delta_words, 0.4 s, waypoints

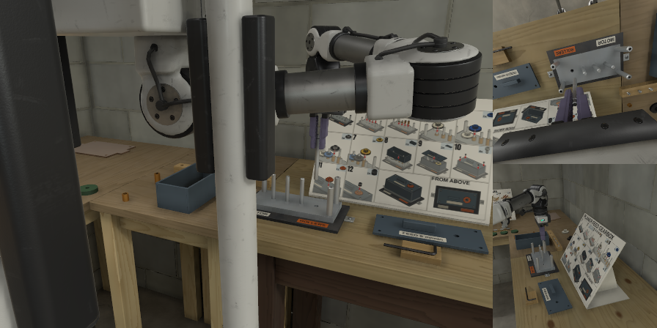R 165 223 845, -1 100 0, -91 -1 42, 9. Base. Camera 399, 0 31 95, 100 1 0

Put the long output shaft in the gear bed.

R right 5 down 44 near 5 cw 1 close 9 B500500500
